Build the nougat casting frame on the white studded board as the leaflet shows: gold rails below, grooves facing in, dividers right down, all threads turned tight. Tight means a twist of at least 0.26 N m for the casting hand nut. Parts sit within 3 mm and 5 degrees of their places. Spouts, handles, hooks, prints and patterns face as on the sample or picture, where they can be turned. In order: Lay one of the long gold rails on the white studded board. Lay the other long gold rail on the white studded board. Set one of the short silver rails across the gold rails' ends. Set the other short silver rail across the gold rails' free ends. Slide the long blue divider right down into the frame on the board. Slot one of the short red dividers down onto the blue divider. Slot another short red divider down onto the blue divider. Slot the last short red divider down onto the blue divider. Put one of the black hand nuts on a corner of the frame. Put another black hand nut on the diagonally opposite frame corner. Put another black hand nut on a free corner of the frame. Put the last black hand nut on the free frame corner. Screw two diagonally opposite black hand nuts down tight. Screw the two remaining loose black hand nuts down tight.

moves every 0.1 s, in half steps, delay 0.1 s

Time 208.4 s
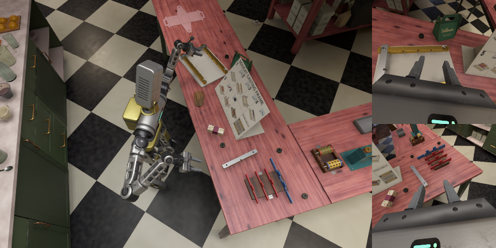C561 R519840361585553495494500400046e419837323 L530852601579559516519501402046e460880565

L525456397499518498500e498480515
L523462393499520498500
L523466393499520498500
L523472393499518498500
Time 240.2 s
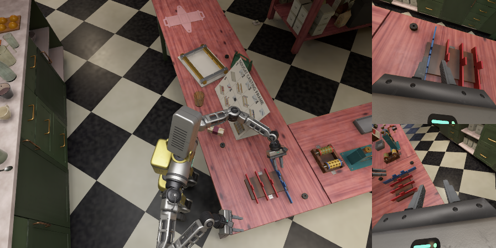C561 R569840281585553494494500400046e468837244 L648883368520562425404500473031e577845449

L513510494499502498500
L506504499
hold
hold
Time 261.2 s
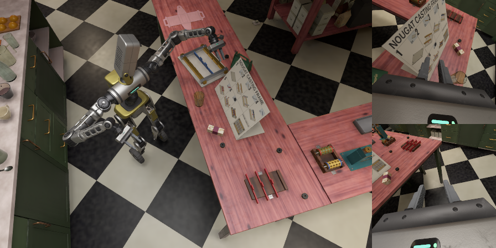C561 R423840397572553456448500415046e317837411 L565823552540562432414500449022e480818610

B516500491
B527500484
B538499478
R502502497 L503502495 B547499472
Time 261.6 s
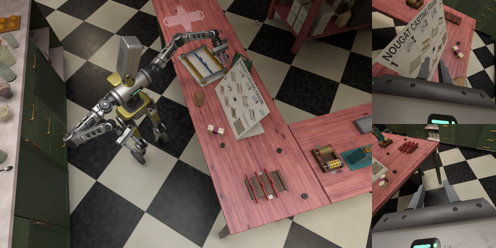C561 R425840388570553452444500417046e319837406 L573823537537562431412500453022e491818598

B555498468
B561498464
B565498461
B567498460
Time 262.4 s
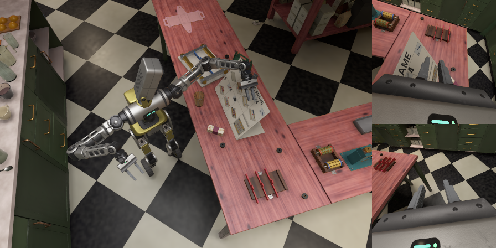C561 R429840342558553438427500431046e330837384 L607823454521562424404500473022e540818533

B547499471
L499498502 B538499477
L499498506 B528500483
R501498504 B517500490
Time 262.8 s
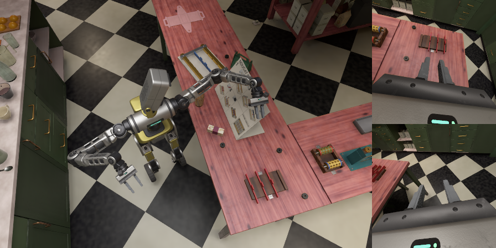C561 R428840327554553434423500437046e333837376 L614823426515562423402500480022e553818509

R502498502 B508500497
B511500503
L499498504 B525500507
L503502496500498500500 B541500510
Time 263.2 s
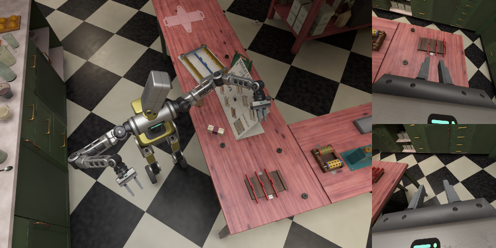C561 R431839323554552434423500437046e336837370 L616822423516561423402500480022e556818504

B550500513
B551501514
B545501512
B533501508
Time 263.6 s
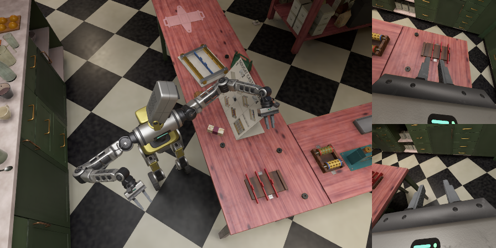C561 R447840303556553436425500434046e349837347 L628823410519562424403500475022e563818491

B516500504
hold
hold
hold
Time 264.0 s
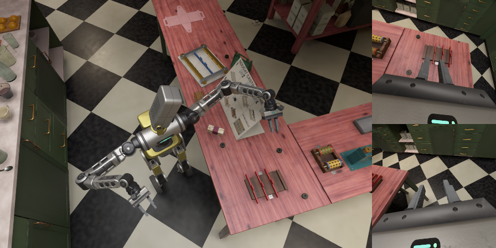C561 R449840300557553437426500433046e352837343 L629822408520562424403500475022e565818488

hold
hold
hold
L486504490500502500500
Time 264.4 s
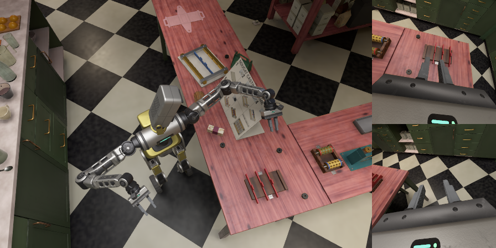C561 R449840300557553437426500433046e352837343 L629823408520562424403500475022e565818488

L472510474500504500505
L458520456500508500500
L451532440500510500500
L457550427500508500500
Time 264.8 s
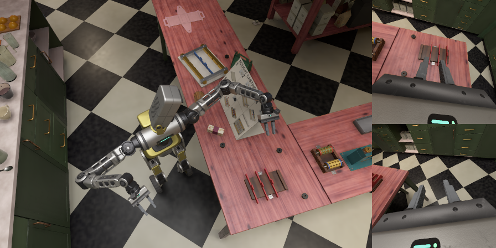C561 R449840300557553437426500433046e352837343 L621827399516562423402500480027e565819489

L471566420500504500503
L489576421
L505578425
L519578435e543620439
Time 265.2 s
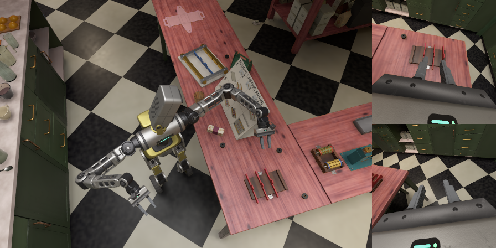C561 R449840300557553437426500433046e352837343 L618842382515562423402500482030e571828482

L529576443498498499500e533622430
L533574443498496499500e520594431
L536582441500494500500
L538584440500494500500
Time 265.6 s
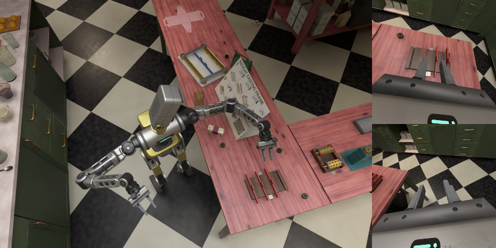C561 R449840300557553437426500433046e352837343 L625859370516561423402500479030e576850467

L540584440501494498500
L539580446501494498500
L535572451500494500500
L526554463
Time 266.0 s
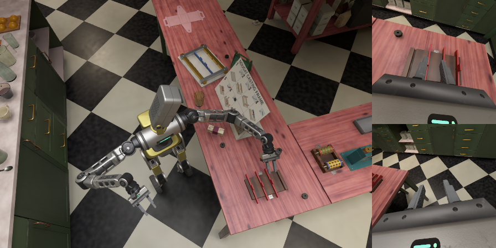C561 R449840300557553437426500433046e352837343 L633876358519562424403500476030e576860452

L516534477
L509518490501498498500
L505508497
L502502499
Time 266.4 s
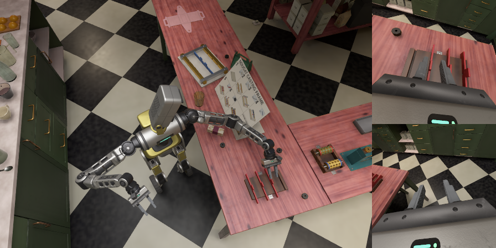C561 R449840300557553437426500433046e352837343 L635881354520562424403500475030e576861448

hold
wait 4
L499500502
hold
L499500502
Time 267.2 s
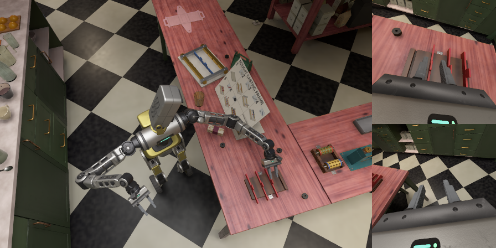C561 R449840300557553437426500433046e352837343 L635881354520562424403500474030e576861448

hold
hold
L502510494
L503522488
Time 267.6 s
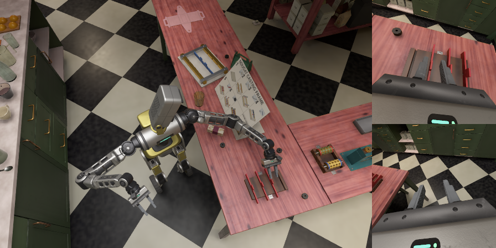C561 R449840300557553437426500433046e352837343 L635882354520561424403500474030e576862448

L505536483
L505544481
L504548485
L503544490
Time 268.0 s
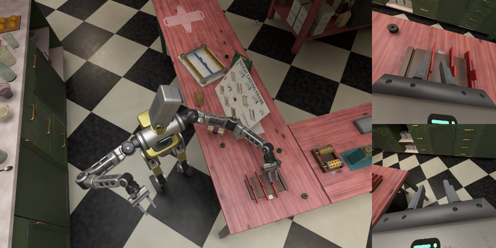C561 R449840300557553437426500433046e352837343 L636891350520562424403500475030e574865443

L501534496
L501524498
L500512500
hold
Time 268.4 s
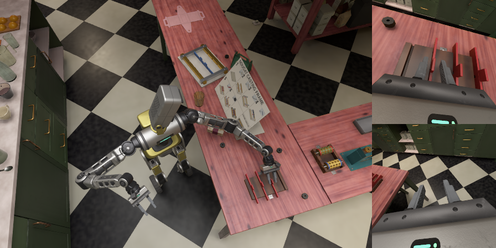C561 R449840300557553437426500433046e352837343 L636896350520561424403500474030e573866442

hold
L502500501500500500470
hold
L500500500
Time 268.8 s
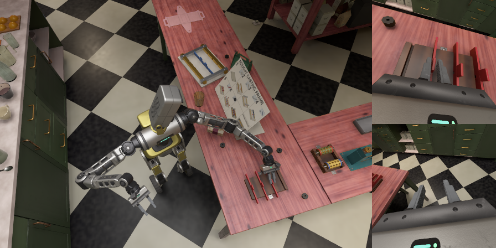C561 R449840300557553437426500433046e352837343 L637896350520561424403500474006e573866442

hold
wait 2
L500484500
L500466500
L496440501
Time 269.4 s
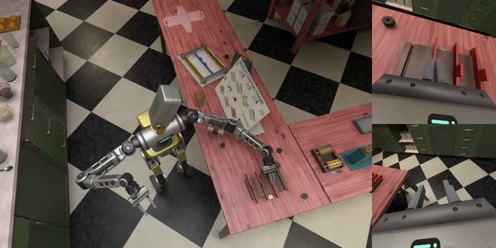C561 R449840300557553437426500433046e352837343 L637894350520561424403500474005e574865442

L489422501
L469414507500504500500
L450416510498506501500
L430428515498506501500
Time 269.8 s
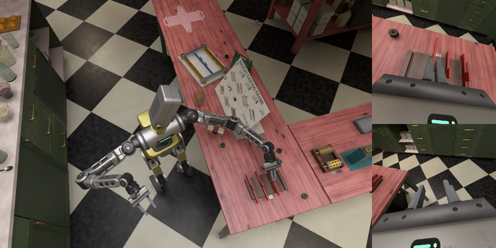C561 R449840300557553437426500433046e352837343 L632878351519561423403500476005e576860448

L417438518498508499500e500486556
L411446518498510499500
L411448518496510501500
L409448518498510501500
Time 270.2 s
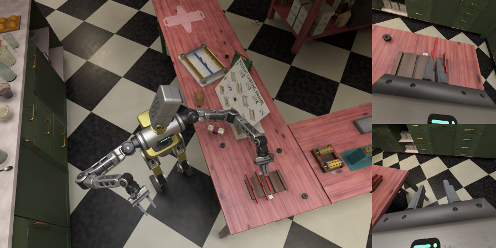C561 R449840300557553437426500433046e352837343 L614865355515560421402500481005e576856460

L408448520498510499500
L408448520498508499500
L406450519496508501500
L407450517496510501500
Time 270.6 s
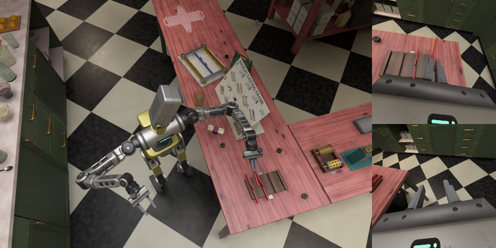C561 R449840300557553437426500433046e352837343 L595853359511558420401500487005e575848470

L408452520498510501500
L408452520498510499500
L406452519498510499500
L406454519498510501500
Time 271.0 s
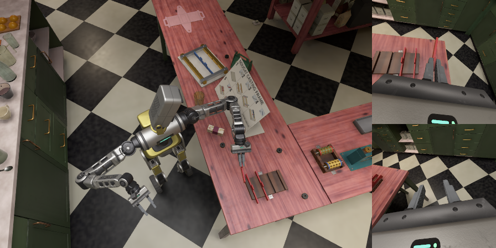C561 R449840300557553437426500433046e352837343 L575843363505557418400500494005e574841474

L406456519498510501500
L406456519496510501500
L404456519496508501500
L404456519498508499500
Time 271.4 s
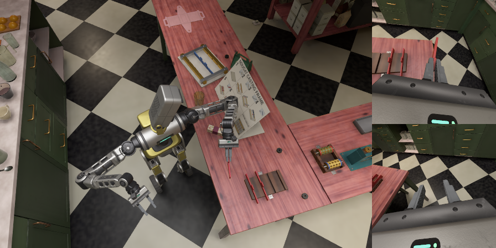C561 R449840300557553437426500433046e352837343 L554834368500555416400500500005e576843469

L406458519498510499500
L415462517498510501500
L426468516498508501500
L446476511
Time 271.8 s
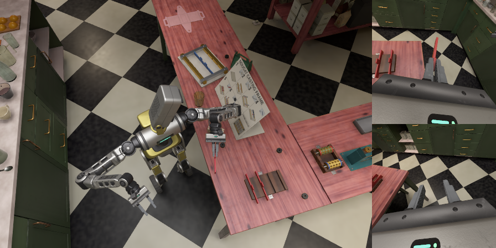C561 R449840300557553437426500433046e352837343 L535825372495553416400500506005e580842452

L466486506500504500500
L485494502
hold
hold
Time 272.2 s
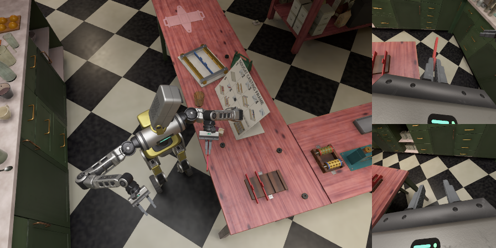C561 R449840300557553437426500433046e352837343 L529822373493553416400500509005e580840447

hold
L500498500 B500500503
B501500512
B503500526
R502500501 L502500501 B505500540
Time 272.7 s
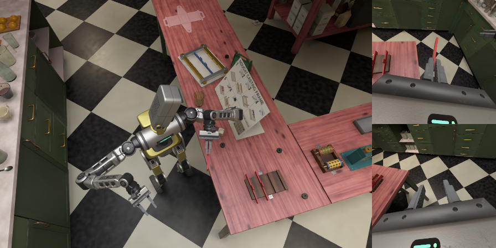C561 R452840299558553438427500431046e355837339 L530822375495553415400500506005e580840451

R504500499 B507500552
L502500501 B508501561
L502500501 B509501569
B509501573
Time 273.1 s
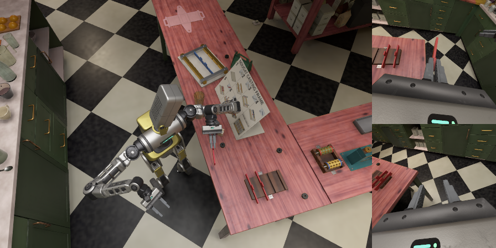C561 R476840299567553448439500421046e375837321 L540822386508553416401500490005e576840471

B509500575
B509500574
B509501571
B508501564
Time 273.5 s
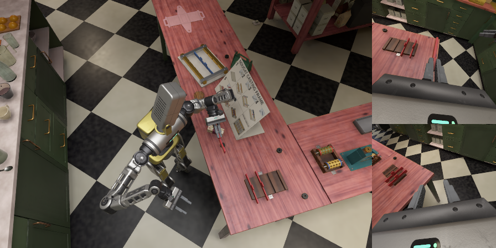C561 R506840304577553465458500409046e403837303 L549822403527553420405500468005e565840495

B507500556
B506500545
B504500532
B502500518
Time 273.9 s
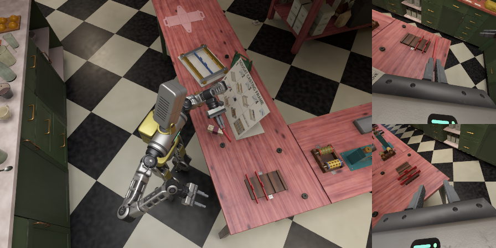C561 R527840312582553477473500404046e423837296 L554822417539553425411500454005e557840508

R497500500 L499500499 B502500510
R496500498 B506500516
B512500532
L504502502 B517501548
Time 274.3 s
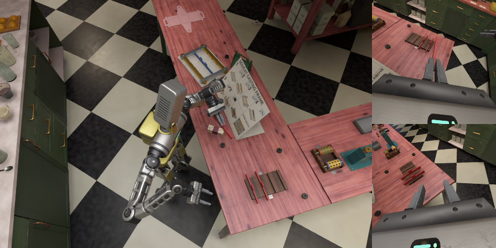C561 R533840315583553481478500402046e432837293 L555822420543553427414500449005e554840512

R504500502 B518501555
R502500503 B517501550
B512500536
R499500498 B506500517
